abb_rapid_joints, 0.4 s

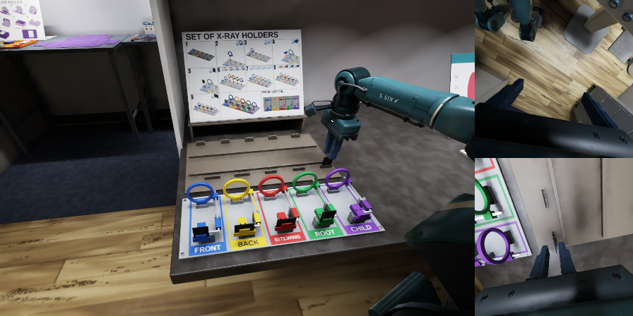R joints 84 74 -85 73 -91 89 -71, 452 -549 67, 0 0 -100, 94 -34 0, 19. L joints 24 113 -3 124 120 -96 31, 285 379 242, 0 0 -100, 0 100 0, 110. Torso joints 273. Base. Head -29 37. Camera 105 -42 460, 70 -39 -60, -48 -87 0
T_ROB_R: MoveAbsJ [83.5,74.3,-84.7,72.9,-91.2,88.7,-71.3], vmax, fine, tool0;
T_ROB_R: g_MoveTo 19.1;
T_ROB_L: MoveAbsJ [24.3,112.5,-2.9,124.5,119.9,-96.0,30.8], vmax, fine, tool0;
T_ROB_L: g_MoveTo 110.0;
Set_torso [273.1];
Set_base [0.0,0.0,0.0];
Set_head [-29.0,37.1];

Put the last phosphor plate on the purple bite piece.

T_ROB_R: MoveAbsJ [83.0,74.2,-84.9,72.7,-91.4,87.8,-71.3], vmax, fine, tool0;
T_ROB_L: MoveAbsJ [24.2,112.5,-2.9,124.5,119.9,-96.0,30.8], vmax, fine, tool0;
Set_base [0.1,-0.1,0.0];
Set_head [-28.9,37.1];
